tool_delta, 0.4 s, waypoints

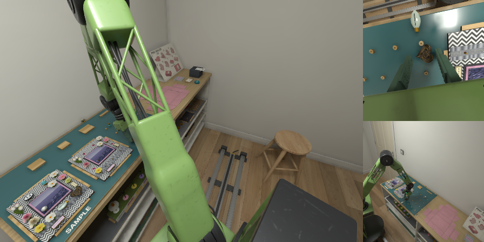R -271 629 631, 26 96 -10, -35 0 -94, 54. Base. Camera 671, 0 63 78, 100 0 0

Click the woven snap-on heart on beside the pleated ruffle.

R500499523500500500500 B500500500
